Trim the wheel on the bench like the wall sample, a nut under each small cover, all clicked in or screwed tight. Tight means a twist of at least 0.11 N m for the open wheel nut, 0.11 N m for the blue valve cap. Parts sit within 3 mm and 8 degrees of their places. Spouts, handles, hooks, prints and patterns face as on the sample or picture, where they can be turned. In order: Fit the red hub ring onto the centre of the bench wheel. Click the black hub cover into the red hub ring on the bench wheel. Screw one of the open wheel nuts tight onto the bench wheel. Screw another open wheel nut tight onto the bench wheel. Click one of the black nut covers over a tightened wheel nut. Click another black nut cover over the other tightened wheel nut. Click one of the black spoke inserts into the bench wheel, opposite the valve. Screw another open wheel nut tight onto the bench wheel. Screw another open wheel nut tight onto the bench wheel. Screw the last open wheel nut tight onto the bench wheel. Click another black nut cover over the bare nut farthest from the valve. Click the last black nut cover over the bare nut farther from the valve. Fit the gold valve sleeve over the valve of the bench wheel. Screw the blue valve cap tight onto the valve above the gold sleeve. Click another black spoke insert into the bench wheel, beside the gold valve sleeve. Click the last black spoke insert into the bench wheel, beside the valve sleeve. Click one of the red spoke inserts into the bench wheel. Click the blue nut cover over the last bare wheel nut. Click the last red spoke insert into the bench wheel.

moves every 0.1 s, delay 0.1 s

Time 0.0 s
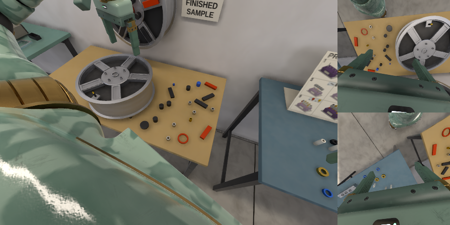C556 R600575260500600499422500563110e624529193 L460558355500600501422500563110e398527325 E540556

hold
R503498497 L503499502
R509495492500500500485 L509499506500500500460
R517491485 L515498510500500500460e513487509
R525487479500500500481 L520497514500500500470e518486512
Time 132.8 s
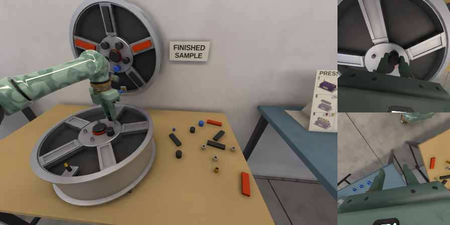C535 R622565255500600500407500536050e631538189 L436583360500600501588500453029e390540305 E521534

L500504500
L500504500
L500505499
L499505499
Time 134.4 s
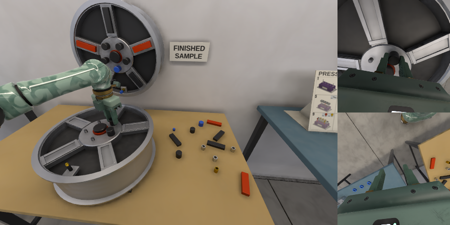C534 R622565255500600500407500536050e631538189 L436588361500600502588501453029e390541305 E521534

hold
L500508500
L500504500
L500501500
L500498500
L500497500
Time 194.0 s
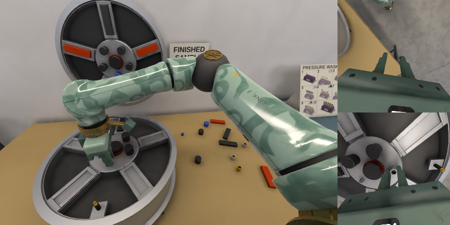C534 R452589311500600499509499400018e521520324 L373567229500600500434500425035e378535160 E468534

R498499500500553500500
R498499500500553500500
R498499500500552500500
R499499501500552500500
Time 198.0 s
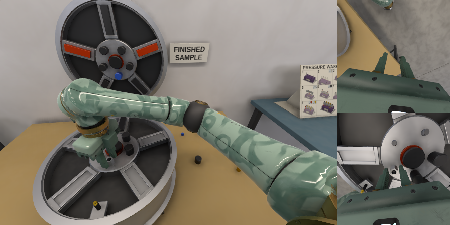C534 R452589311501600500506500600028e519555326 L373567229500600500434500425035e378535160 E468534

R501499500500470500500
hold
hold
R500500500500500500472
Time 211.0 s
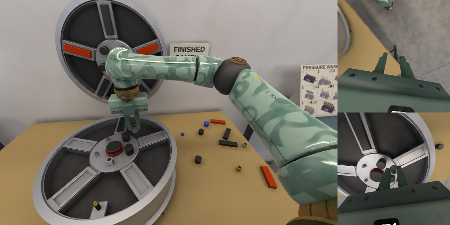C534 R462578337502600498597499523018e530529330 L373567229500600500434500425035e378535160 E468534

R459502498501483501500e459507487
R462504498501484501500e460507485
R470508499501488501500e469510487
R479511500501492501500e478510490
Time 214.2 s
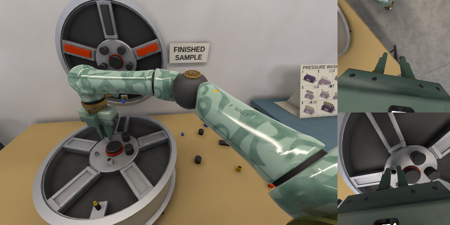C534 R440588335500600499594500466018e511532323 L373567229500600500434500425035e378535160 E468534

R500502500500551500500
R500502500500551500500e499487496
R500501500500550499500
R500501500500550500500
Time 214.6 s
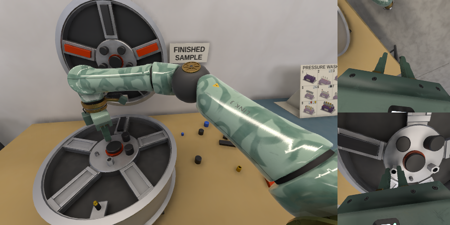C534 R440589336500600499544499410018e510527321 L373567229500600500433500425035e378535160 E468534

R500501500500551500500
R500501500500551500500
R500501500500550500500e499498499
R500501500500550500500
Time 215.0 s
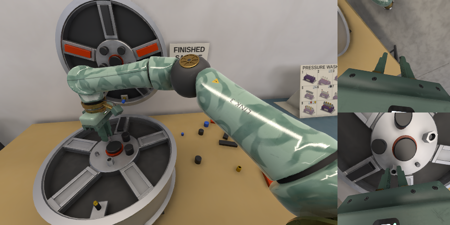C534 R440588335500600500469500405018e510524320 L373567229500600500433500425035e378535160 E468534

R500501500500550500500e500501500
R500501500500550500500e500504501
R500501500500550500500
R500501500500550500500e501501500
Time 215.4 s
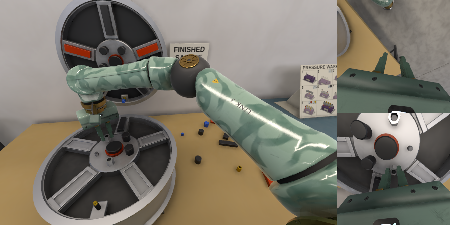C534 R440589335501600500411500454018e510523319 L373567229500600500434500425035e378535160 E468534

R500501500500550500500e501505502
R500501500500549500500
R500501500500549500500e500502500
R500501500500550500500
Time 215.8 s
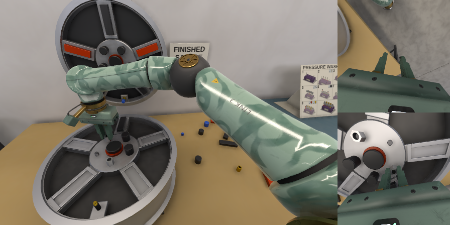C534 R440589335501600500404501528018e510524320 L373567229500600500434500425035e378535160 E468534

R500501500500550500500
R500501500500546500510
R500501500500529500500
hold
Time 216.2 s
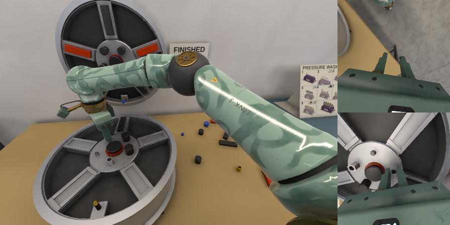C534 R440589335501600499439501579028e509522318 L373567229500600500433500425035e378535160 E468534

hold
hold
hold
hold
R501499500500478500500
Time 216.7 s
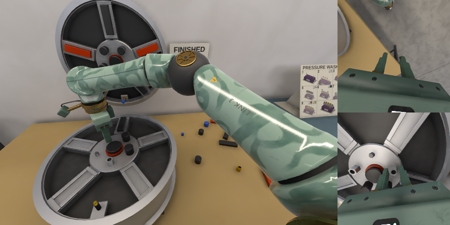C534 R440589335501600499440501580028e509521318 L373567229500600500434500425035e378535160 E468534

R501499500500456500500
R501500500500448500500
R500500499500448500500
R500500499500448500500
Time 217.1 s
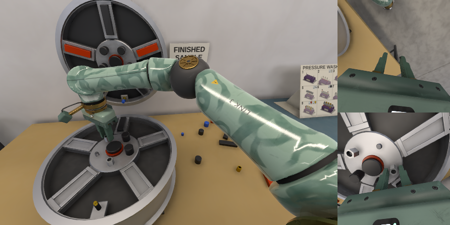C534 R440589335501600499404501528028e510526321 L373567229500600500433500425035e378535160 E468534

R500500499500448500500e502508503
R501500500500448500500
R501499500500447500500
R500499499499447500500
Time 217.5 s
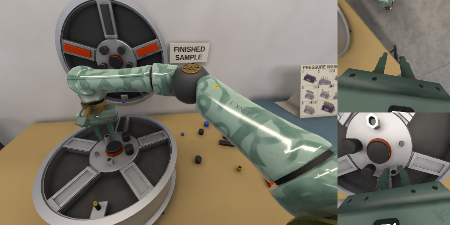C534 R440589335501600500413500451028e511531322 L373567229500600500434500425035e378535160 E468534

R500500499500448500500
R500500500500448500500
R501500500500448500500
R501500499500448500500
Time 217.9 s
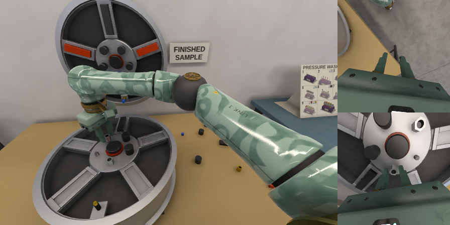C534 R440589335500600499476499403028e511537323 L373567229500600500434500425035e378535160 E468534

R501500500500448500500
R500500500501447500500
R500500499501447500500
R500499499500448500500
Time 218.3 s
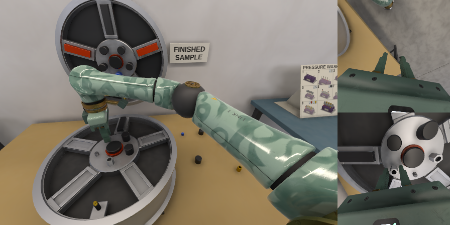C534 R440589335500600500553499415028e511542323 L373567229500600500434500425035e378535160 E468534

R500499500500448500500
R500500500500448500500
R500500499500448500500
R500500499500448500500
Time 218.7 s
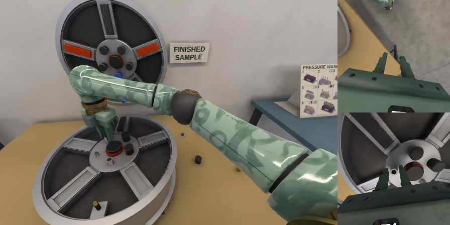C534 R440589335500600499598499479028e510547322 L373567229500600500434500425035e378535160 E468534

R501500499500448500500
R501500500500448500500
R501499500500447500500
R500500499500447500500
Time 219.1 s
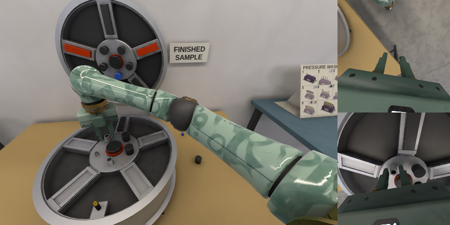C534 R440589335501600499583500556028e508552321 L373567229500600500433500425035e378535160 E468534

R500499499500451501500
R501500500500470501500
hold
hold
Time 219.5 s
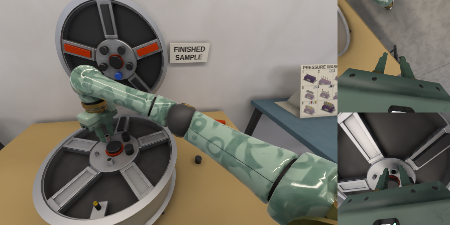C534 R440589335500600499539501592028e508554320 L373567229500600500433500425035e378535160 E468534

R500499499500500500472
hold
hold
hold
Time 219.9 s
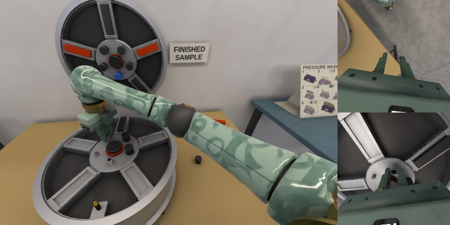C534 R440589335500600499539501592018e508554320 L373567229500600500434500425035e378535160 E468534

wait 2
R500499500500523500500
R500499500500545500500
R500499500500552500500
R500499500500552499500
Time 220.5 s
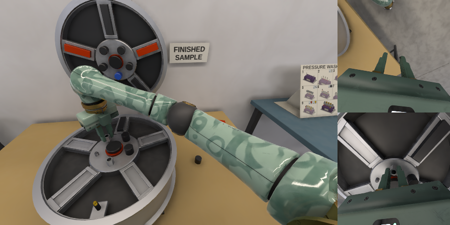C534 R440589335500600499574501567018e509551321 L373567229500600500434500425035e378535160 E468534

R500499500500552500500
R500499500500553500500
R500499500500553499500
R500499500500552500500
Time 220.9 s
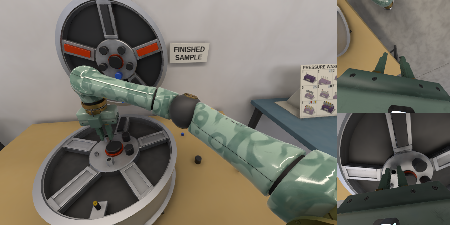C534 R440589335500600499600500493018e510546323 L373567229500600500434500425035e378535160 E468534

R500499500500552500500
R501499500500552499500
R501499500500553500500
R501499500500553500500
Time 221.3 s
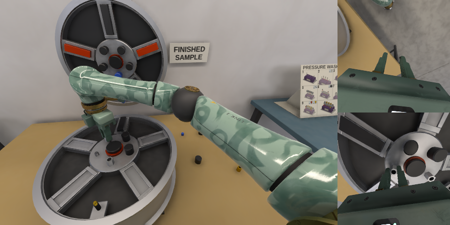C534 R440589335500600499564499423018e511541323 L373567229500600500434500425035e378535160 E468534

R501499500500552500500
R500499500500552500500
R500499500500552500500
R501499500500552500500
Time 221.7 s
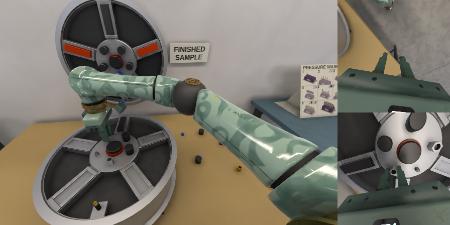C534 R440589335500600500489500401018e511536323 L373567229500600500434500425035e378535160 E468534

R501499500500553500500
R501499500500553500500
R501499500500552500500
R500499500500552500500e498486496
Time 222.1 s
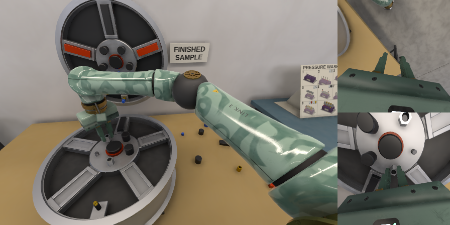C534 R440589335500600500420500440018e511531322 L373567229500600500434500425035e378535160 E468534

R500499500500552500500
R500499500500552500500
R500499500500552500500
R500499500500553500500
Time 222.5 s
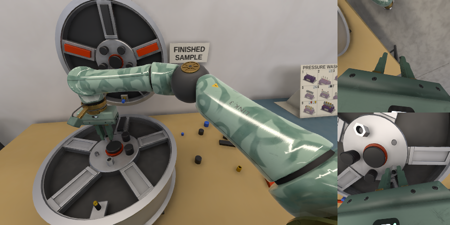C534 R440589335501600499401501515018e510526320 L373567229500600500433500425035e378535160 E468534

R500499500500553500500e498487494
R500499500500549500510
R500499500500530500500
hold
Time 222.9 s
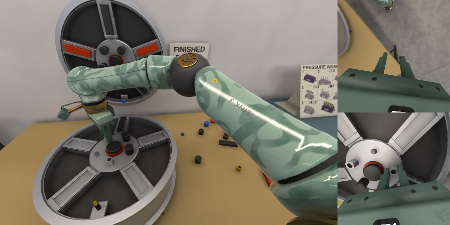C534 R440589335501600499437501578028e509522318 L373567229500600500434500425035e378535160 E468534

hold
hold
R501499499500477500500
R501499499500455500500
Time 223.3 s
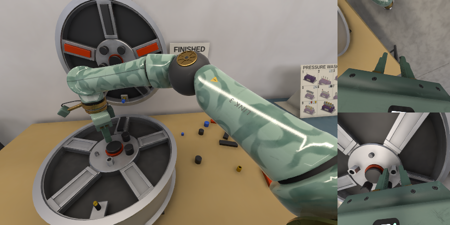C534 R440589335501600499436501577028e510522319 L373567229500600500434500425035e378535160 E468534

R501500500500448500500e502511505
R500500500500448500500
R500500499500448500500
R500500499500448500500
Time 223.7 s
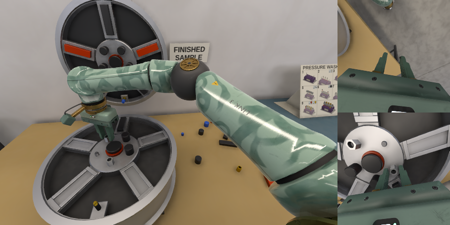C534 R440589335501600499400501509028e511528321 L373567229500600500433500425035e378535160 E468534

R500500500500448500500
R501500500500447500500
R501500499500447500500e501510503
R500499499500448500500
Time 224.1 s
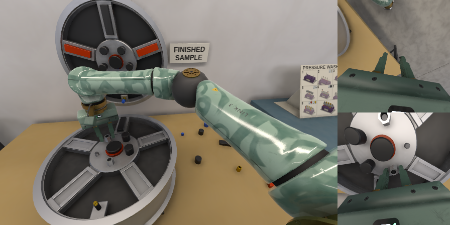C534 R440589335500600499425500434028e511533323 L373567229500600500433500425035e378535160 E468534

R500499500500448500500
R501500500500448500500
R501500500500448500500
R500500499500448500500
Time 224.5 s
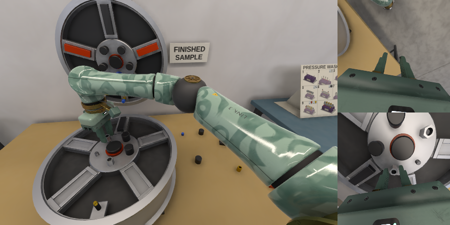C534 R440589335500600499496499400028e511538323 L373567229500600500434500425035e378535160 E468534

R500500499500448500500
R500499500500448500500
R501499500500448500500
R501500499500447500500
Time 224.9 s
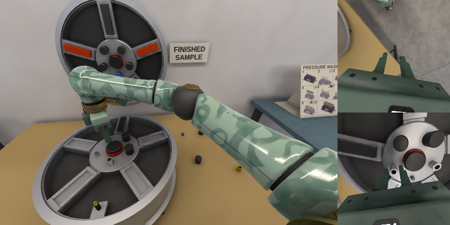C534 R440589335500600499569499427028e510544323 L373567229500600500434500425035e378535160 E468534

R500500499501447500500
R500500499500448501500
R500499499500448500500
R500499500500448500500
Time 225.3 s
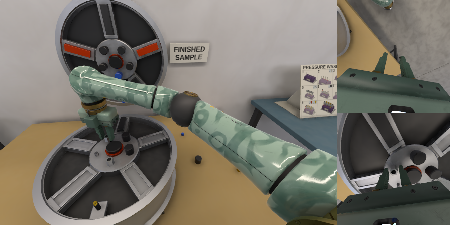C534 R440589335500600499600500499028e509548322 L373567229500600500433500425035e378535160 E468534

R500500500500448500500
R501500500500447500500
R501500499500447500500
R500499499500452501500
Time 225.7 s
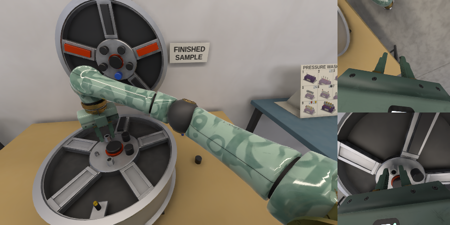C534 R440589335501600499569500572028e508553320 L373567229500600500433500425035e378535160 E468534

R500500500500470501500
hold
hold
R501499499500500500472
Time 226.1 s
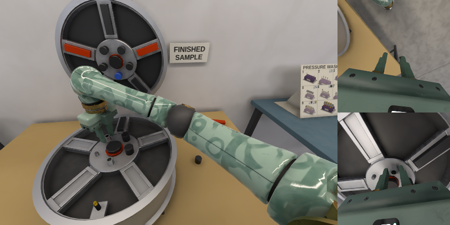C534 R440589335500600499539501592028e507555320 L373567229500600500433500425035e378535160 E468534

hold
hold
hold
R500499500
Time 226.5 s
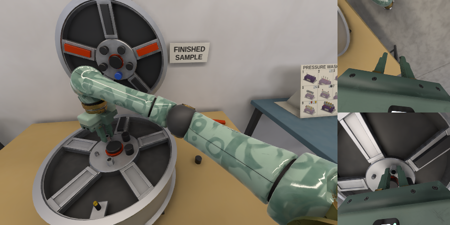C534 R440589335500600499539501592018e508555320 L373567229500600500434500425035e378535160 E468534

hold
hold
R500499500500523500500
R500499500500545500500
R500499500500552500500
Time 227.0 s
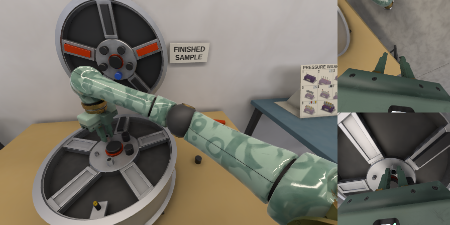C534 R440589335500600499559501580018e508553321 L373567229500600500434500425035e378535160 E468534

R500499500500552500500
R500499500500552500500
R500499500500553500500
R500499500500553499500
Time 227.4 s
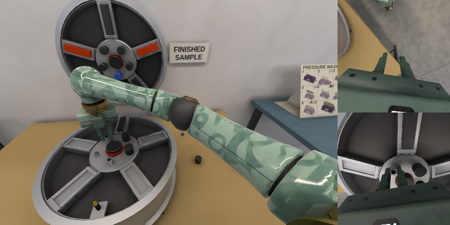C534 R440589335500600499599500513018e510548322 L373567229500600500434500425035e378535160 E468534

R500499500500553499500
R500499500500552500500
R501499500500552500500
R501499500500552500500
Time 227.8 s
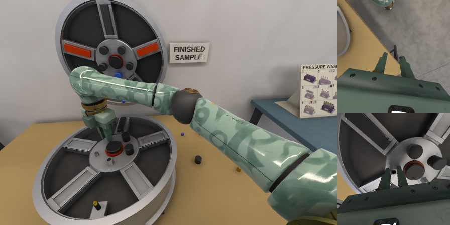C534 R440589335500600499578499438018e511543323 L373567229500600500434500425035e378535160 E468534

R501499500500553499500
R501499500500553500500
R501499500500552500500
R501499500500552499500
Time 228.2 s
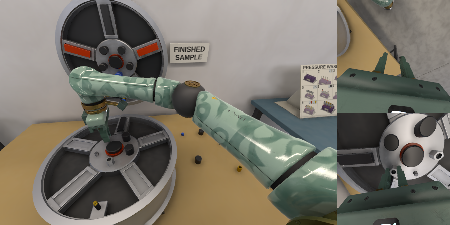C534 R440589335500600499509499400018e512538323 L373567229500600500434500425035e379535160 E468534

R501499500500553500500
R501499500500552500500
R501499500500552499500
R501499500500552500500
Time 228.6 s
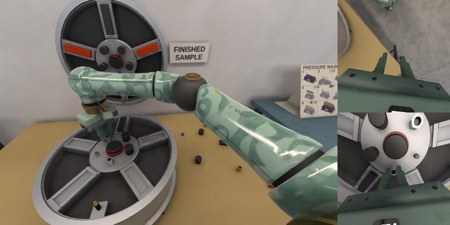C534 R440589335500600500434500424018e511533323 L373567229500600500434500425035e378535160 E468534

R501499500500552500500e498484496
R501499499500552500500
R500499499500552500500
R500499499500552500500
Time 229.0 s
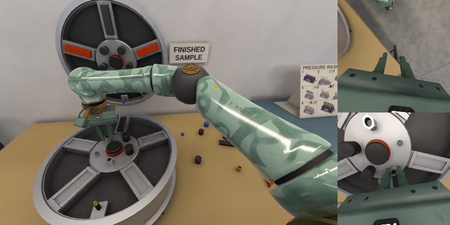C534 R440590335500600500400500495018e511527321 L373567229500600500433500425035e378535160 E468534

R500499499500553500500
R500499500500553500500
R500499500500549500510
R500499500500530500500
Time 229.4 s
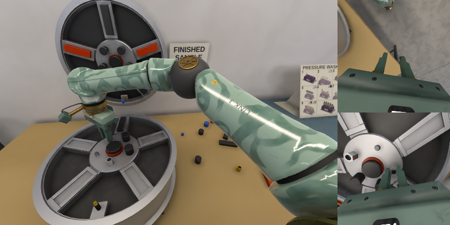C534 R440590335501600499427501568020e509523319 L373567229500600500433500425035e378535160 E468534

hold
R501499499500501500500
hold
hold
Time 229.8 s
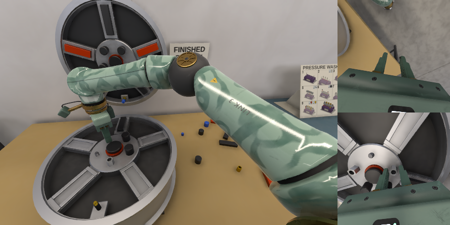C534 R440590335501600499440501580028e509522319 L373567229500600500433500425035e378535160 E468534

hold
R500500500500477500500
R500500500500455500500e502507503
R501500500500448500500
